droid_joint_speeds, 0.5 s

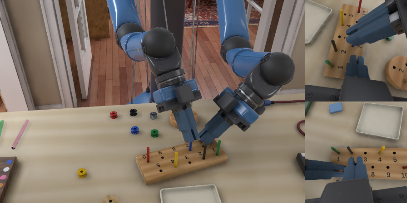R joints -22 54 63 9 -78 -12, 768 99 64, 54 38 -75, 58 -82 0, 5. L joints 6 48 68 43 -96 -58, 741 137 38, 31 -65 -70, -90 -43 -1, 4. Torso joints 414. Camera 1280 58 537, -80 -7 -60, -9 100 0

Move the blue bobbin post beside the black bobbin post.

[0.00, -0.01, -0.02, 0.01, 0.01, 0.00, 0.83, 0.00, 0.01, 0.02, 0.00, -0.02, 0.02, 0.93, 0.000]
